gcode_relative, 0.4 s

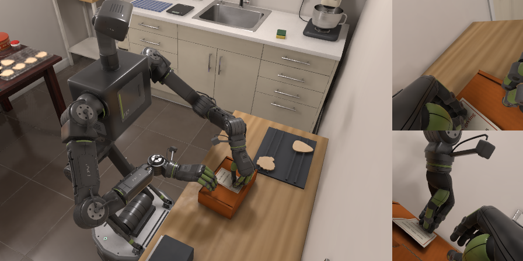R 490 -89 102, 74 11 -66, 65 12 75, 13, tips 15 33 124, 21 61 125, 4 61 125, -13 61 121, -27 64 110. L 565 -29 81, -10 -18 -98, -85 52 -1, 0, tips 15 -41 123, 22 -51 126, 4 -46 123, -12 -46 119, -27 -52 110. Base. Camera 723 -776 1012, -30 68 -66, 90 43 3

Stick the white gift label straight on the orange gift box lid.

T1 G91 G1 X17.1 Y-9.7 Z-19.6 A-0.3 B1.9 C2.6 S18.5
T1 M100 (thumb) 0.0 -2.2 0.0
T1 M100 (index) 0.7 2.1 0.7
T1 M100 (middle) 0.0 1.2 0.0
T1 M100 (little) -0.9 2.0 0.0
